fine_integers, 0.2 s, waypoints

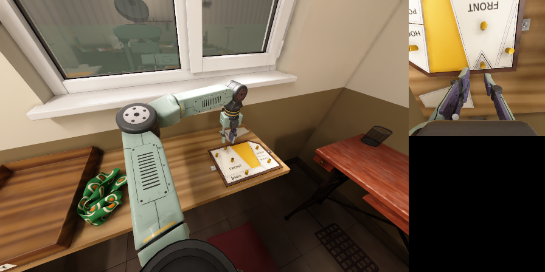R 708 -262 65, 1 0 -100, -1 100 0, 30. Base. Head -14 40. Camera 238 -21 517, 74 -19 -64, -25 -97 0
70755,-26217,6543,-206,31310,46,3008,0,0,0,-2509,6999

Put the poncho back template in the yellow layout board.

74732,-29251,6749,1536,30935,-131,3009,2,-2,0,-2512,6998
